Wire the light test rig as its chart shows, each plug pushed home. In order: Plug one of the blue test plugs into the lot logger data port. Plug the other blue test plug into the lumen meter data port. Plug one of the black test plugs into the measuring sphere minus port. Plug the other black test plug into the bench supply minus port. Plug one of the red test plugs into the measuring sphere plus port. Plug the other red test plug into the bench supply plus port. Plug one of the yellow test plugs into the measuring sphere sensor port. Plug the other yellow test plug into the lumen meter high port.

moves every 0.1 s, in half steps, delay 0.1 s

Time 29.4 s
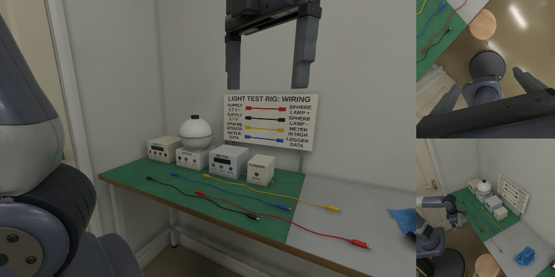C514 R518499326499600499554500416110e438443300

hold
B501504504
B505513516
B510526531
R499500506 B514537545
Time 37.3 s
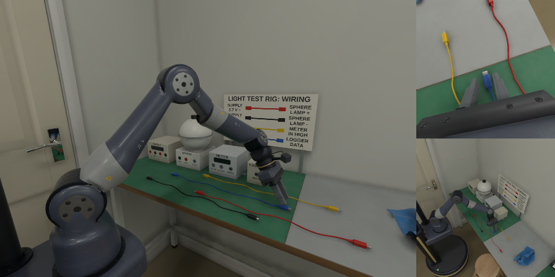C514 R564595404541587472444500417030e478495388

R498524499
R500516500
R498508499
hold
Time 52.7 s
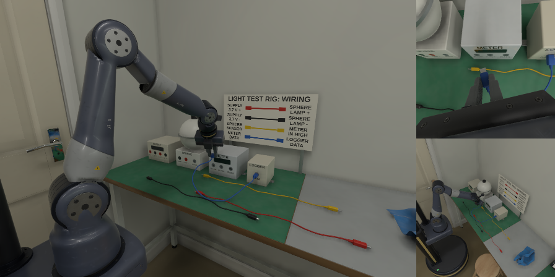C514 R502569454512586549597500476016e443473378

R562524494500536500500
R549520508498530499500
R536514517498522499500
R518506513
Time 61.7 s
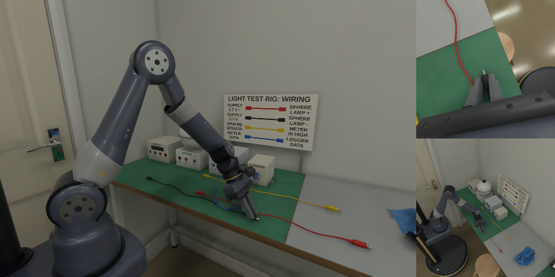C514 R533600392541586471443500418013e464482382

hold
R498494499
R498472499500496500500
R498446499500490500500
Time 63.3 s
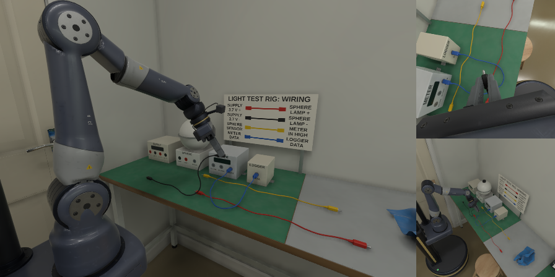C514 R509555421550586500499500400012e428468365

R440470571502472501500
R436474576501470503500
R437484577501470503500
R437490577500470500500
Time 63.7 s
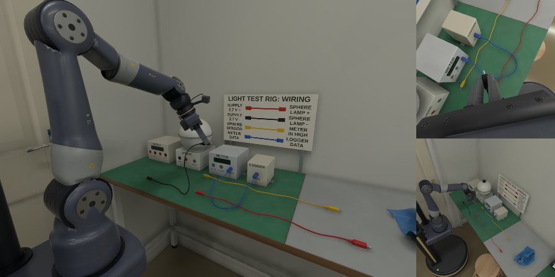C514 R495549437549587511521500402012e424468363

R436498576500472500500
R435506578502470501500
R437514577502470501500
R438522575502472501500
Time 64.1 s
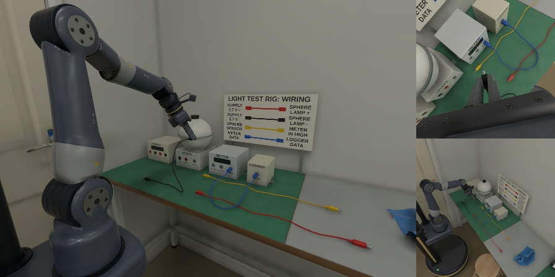C514 R481549454546586521542500409012e425468367

R439530573500472500500
R440534571500470500500
R441540569501470503500
R442546568501470503500
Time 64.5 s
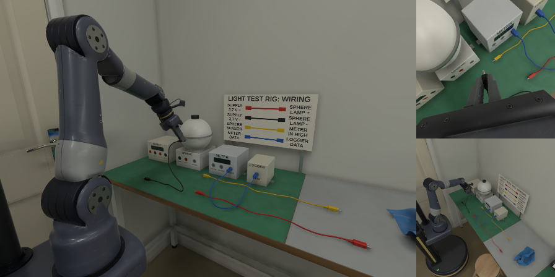C514 R467556470540587530561499421012e425470376

R447550566502472501500
R447554566502470501500
R452552564502472501500
R460548561502474501500
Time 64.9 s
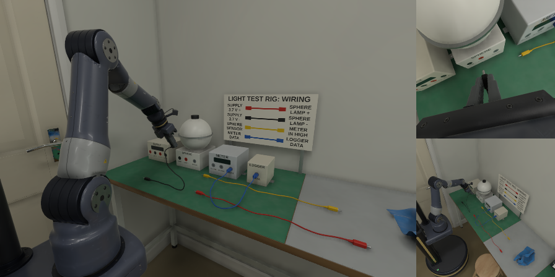C514 R455567485532587538577500437012e426473388

R480536552500480500500
R500524542500486500500
R508510521
hold
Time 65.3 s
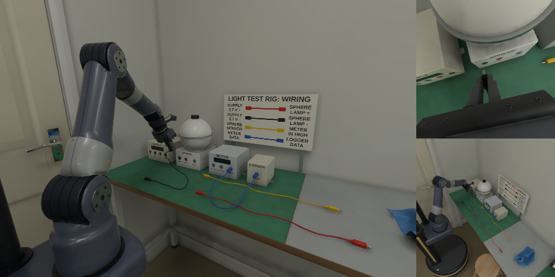C514 R451574496526587542585500448012e426478399

hold
hold
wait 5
R503514499
R504532502
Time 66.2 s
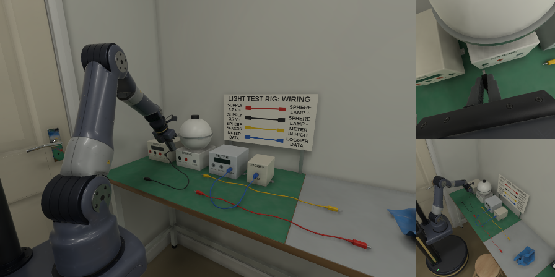C514 R452575496526587542585500447012e427478400

R504544502497498501500
R504548502
R505544503499500502500
R506536505
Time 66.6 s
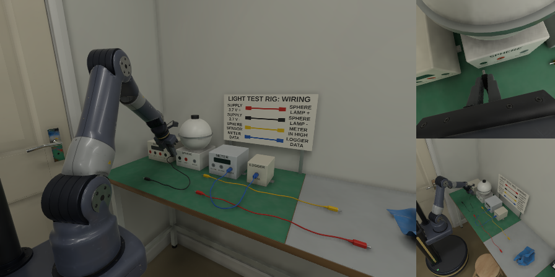C514 R452583497525587541586500448012e428481405

R506520510
R509508513
R510502511
R508498511500500500500
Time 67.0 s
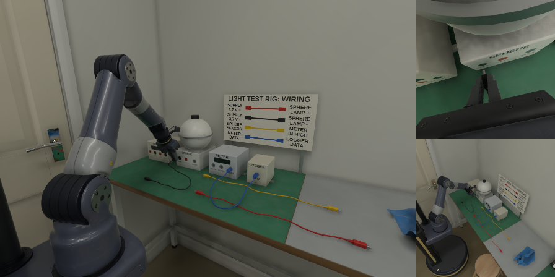C514 R454589499525588541585500448012e429484410

R507498508
R507498508
R506498510
R509498513
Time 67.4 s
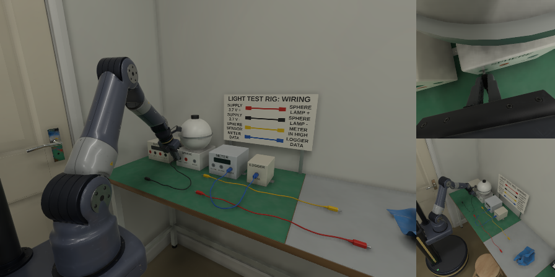C514 R455589501525588541585500448012e430485411

R511498514
R512498517
R512498517
hold
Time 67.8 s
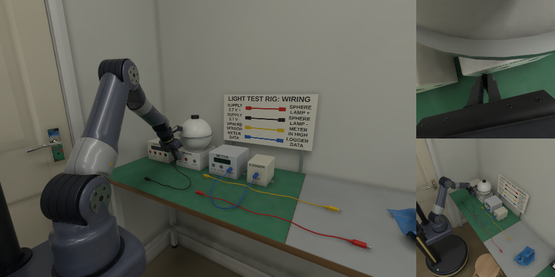C514 R456589503524588540585500448012e431487413

R506498507
R502498501
R501498498
R498498495
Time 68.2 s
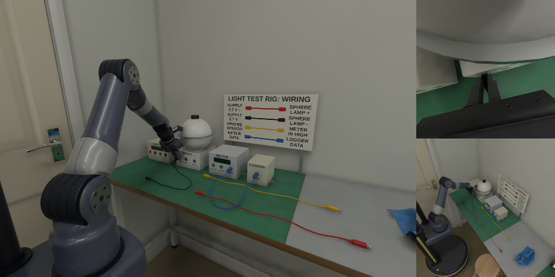C514 R456589503524588540585500448012e431486413

hold
hold
hold
R500498496500500500513
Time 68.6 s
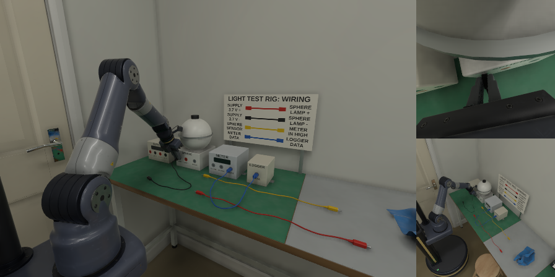C514 R456589503525588541585500448012e430486412

hold
hold
hold
R495488491
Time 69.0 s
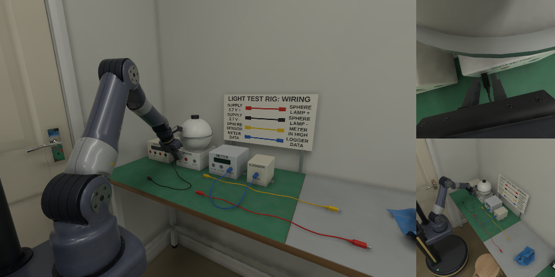C514 R456589503525588541585500448025e430486412

R488470479
R483460470500492500500
R482462467500478500500
R480470466500468500500
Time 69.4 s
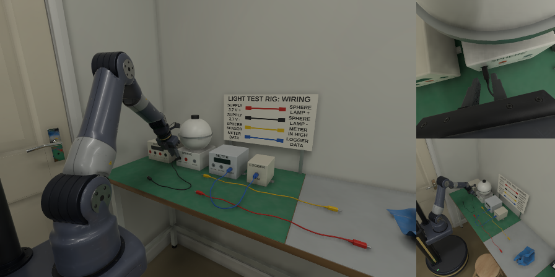C514 R453583499523588542588500452025e429482407

R479476466500464500500
R474484466500466500500
R472492465500466500500
R472498465500466500500
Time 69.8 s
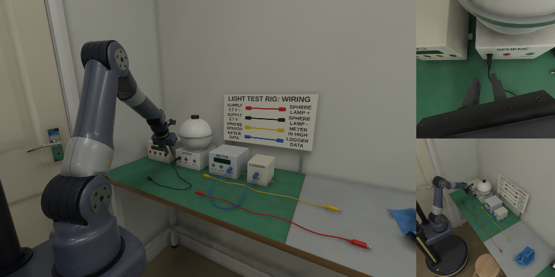C514 R448579491512588547597500476025e429477398

R470502464502464501500
R470504464502464501500
R470506464500464500500
R471504467501464498500
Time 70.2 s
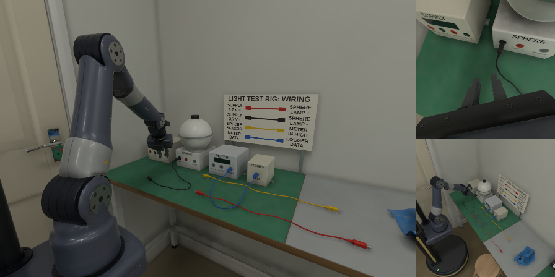C514 R441580484498587549600500503025e428474392

R470506466500464500500
R470506464500466500500
R472504465500466500500
R472506465500464500500
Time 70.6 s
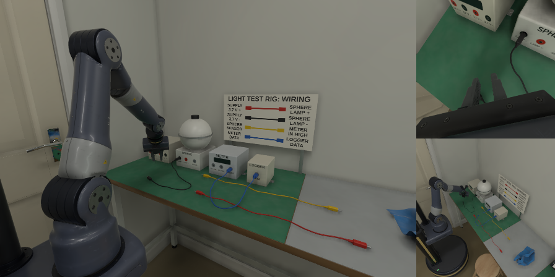C514 R435581476486587547596500529025e428473388

R471510467500464500500
R473514468502466501500
R475522468502466501500
R481528475500468500500
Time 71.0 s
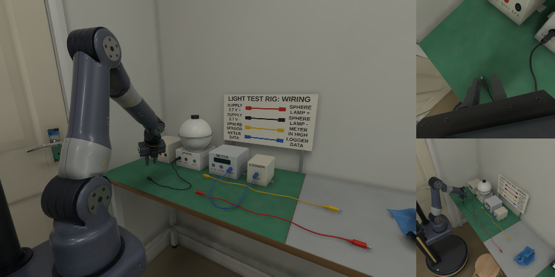C514 R428584469473587542584500554025e429473386

R487536485500472500500
R494530493500480500500
R499512497
hold
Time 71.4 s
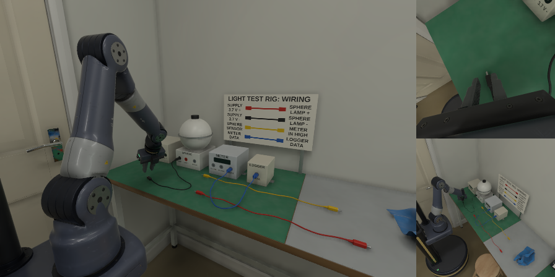C514 R426590466466587537574500568025e431475391

hold
R504516497
R505532498
R504538500
R503536499
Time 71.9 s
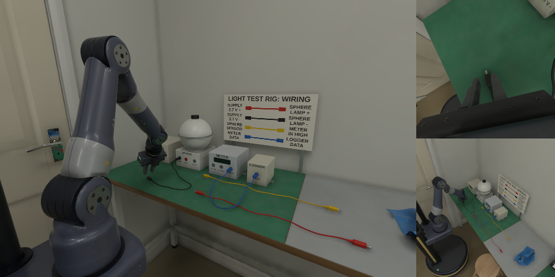C514 R426594466466587536573500568025e432476394

R501530498
R503518499
hold
hold
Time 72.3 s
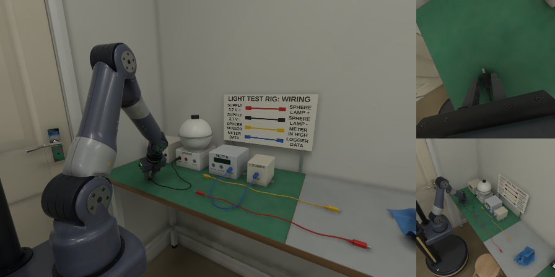C514 R427600466466587536573500568025e433479400

hold
R499500497500500500475
hold
hold
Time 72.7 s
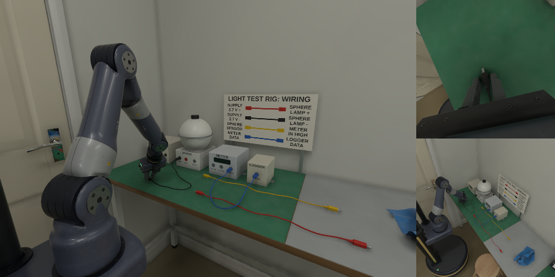C514 R427600466466587536573500568023e433479400

hold
hold
hold
R501486498500504500500
R501464498500510500500
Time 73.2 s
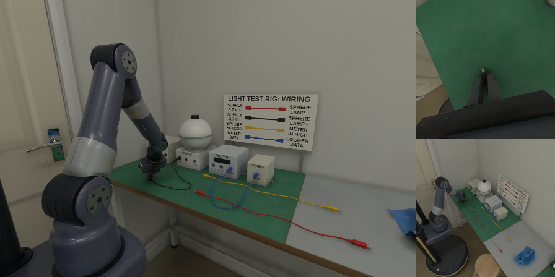C514 R426600466466587536573500568012e433479400

R501448498500518500500
R499442497500528500500
R500444504500536500500
R499448515500538500500
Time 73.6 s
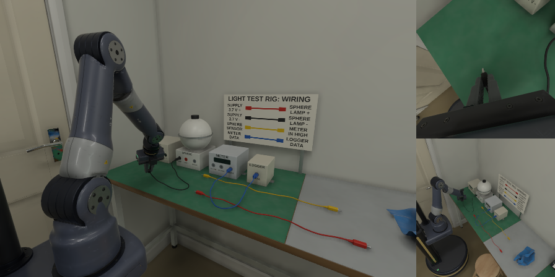C514 R427589466473587542584500554012e430474390

R502456529502536501500
R501466540502536501500
R502476547499538502500
R502482552499540502500
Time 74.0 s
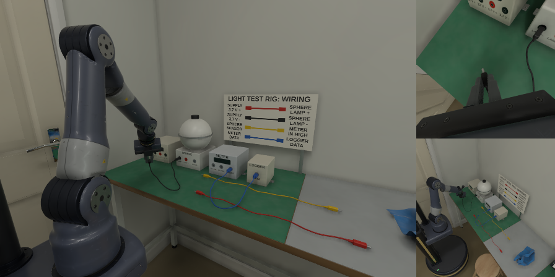C514 R427581474486587548596500528012e426472384

R502486552500538500500
R502488552500538500500
R503488555502538501500
R503488555502538501500
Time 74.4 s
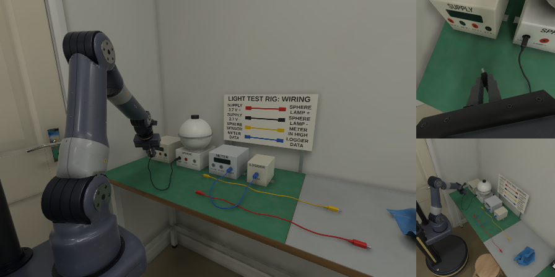C514 R427578486500587549600500500012e423473389

R502488552500538500500
R503488550500538500500
R505488551502538501500
R507490552502538501500
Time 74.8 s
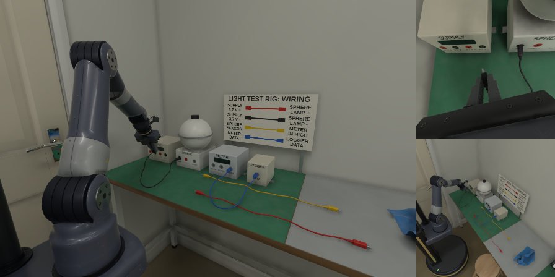C514 R428576498515587547596499471012e421477398

R510494549500534500500
R514500544500530500500
R512502530502518501500
R507500512502508501500
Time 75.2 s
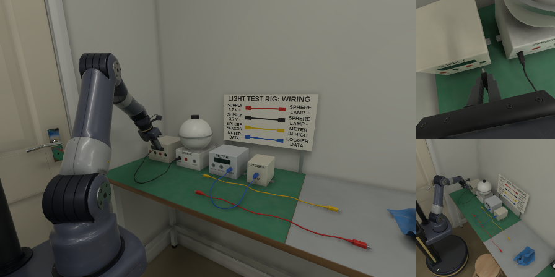C514 R430575508525587543587499450012e419483408

hold
hold
hold
R501514498
R500530500
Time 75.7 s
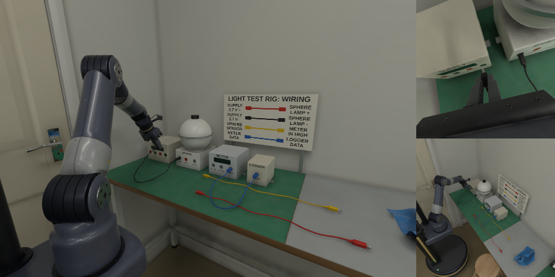C514 R431575509526587543585500447012e419484410

R499542502
R497546501500498500500
R501542503
R504534506
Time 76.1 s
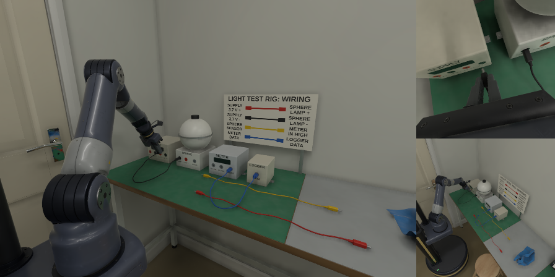C514 R430584510526587543585500448012e419487414

R506520510
R507510512
R508502511
R509498509
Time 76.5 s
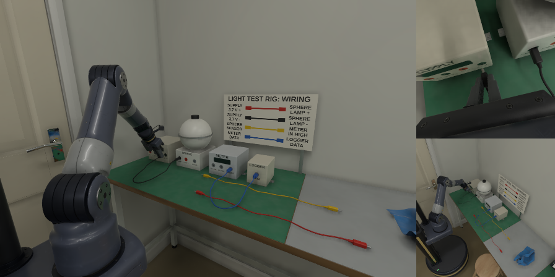C514 R431589512526587543586500448012e419490418

R509496509
R509498509
R508498511
R509498513
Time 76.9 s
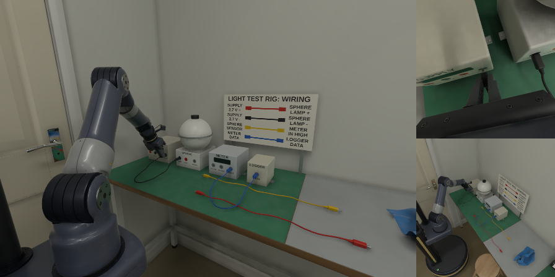C514 R433590514526587542585500448012e420491419

R510498516
R512498517
R512498517
hold
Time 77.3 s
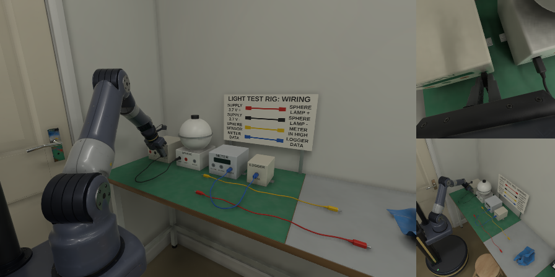C514 R434590516526587541585500448012e420493421

R506498507
R503498504
R500498500
R499498497
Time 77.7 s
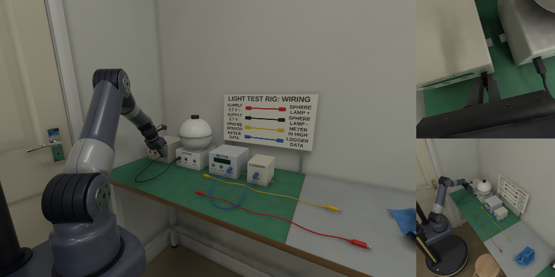C514 R434590516526587542585500448012e420492420

R500498496
hold
hold
R500498496500500500513
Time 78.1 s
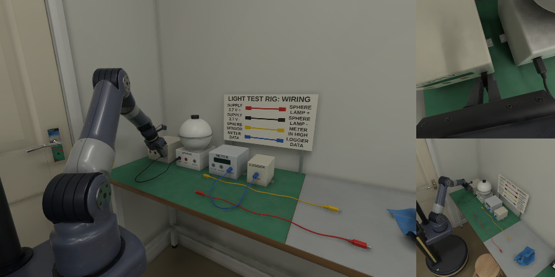C514 R434590516526587543585500448012e420492420

hold
hold
hold
R495488491
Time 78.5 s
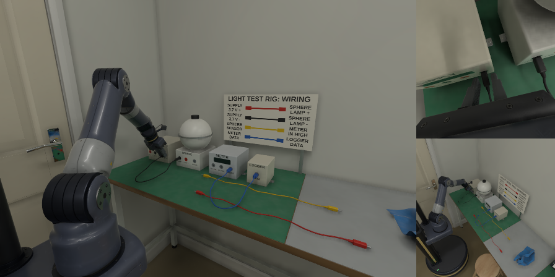C514 R433590516526587543585500448025e420492420

R489468477
R491452458500504500500
R505448438500512500500
R526460430500518500500
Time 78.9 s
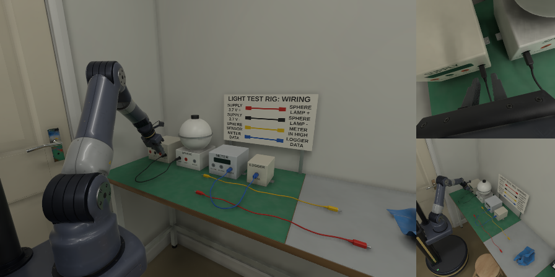C514 R432582509527587542584500446025e419487415

R553480430500520500500
R571496434500520500500
R577500435500520500500
R577502435500520500500
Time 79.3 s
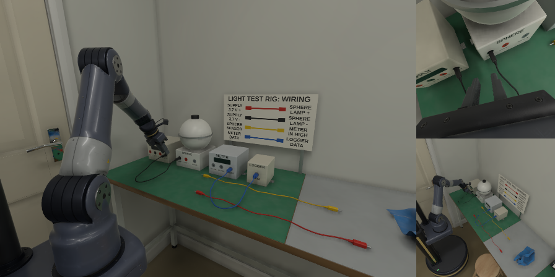C514 R442579496532586539576500436025e422480404

R578500433500520500500
R575500434498520499500
R575502434498520499500
R575502434500520500500
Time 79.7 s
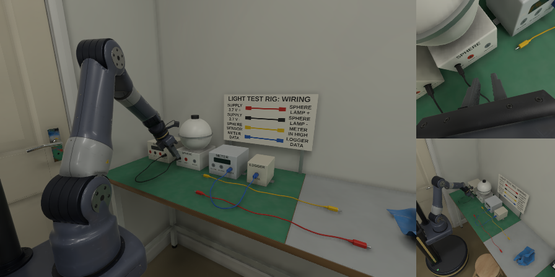C514 R458579482538586533566500425025e427476396

R575500434500518500500
R578500433500520500500
R577500435500520500500
R575502434498520499500
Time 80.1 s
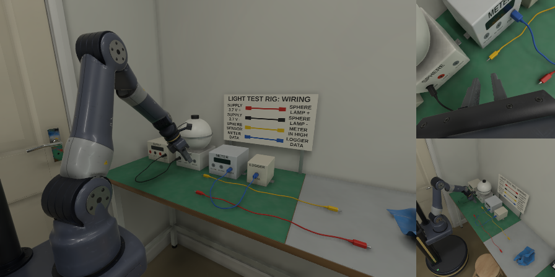C514 R477580466542587527553501415025e431474390

R575502434498520499500
R575500434500520500500
R575500434500520500500
R576502432499520497500
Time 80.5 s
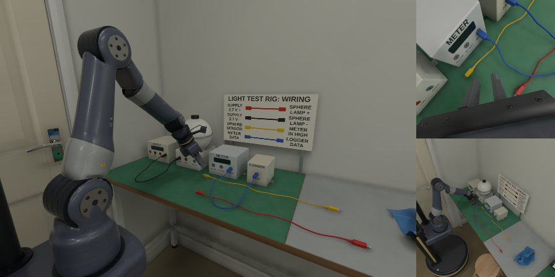C514 R494580452545587520539501408025e435473385

R575502434499520497500
R577500435500520500500
R576500436500518500500
R574500436498518499500
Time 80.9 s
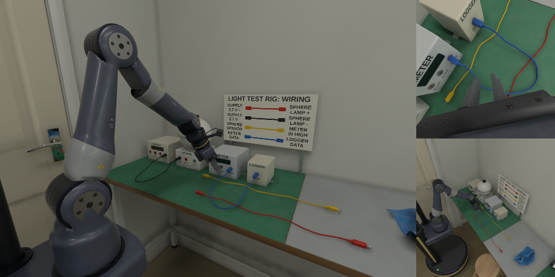C514 R510580437548587513525500403025e440473382

R574500433498520499500
R574500433501520498500
R574502436501520498500
R575502434498520499500
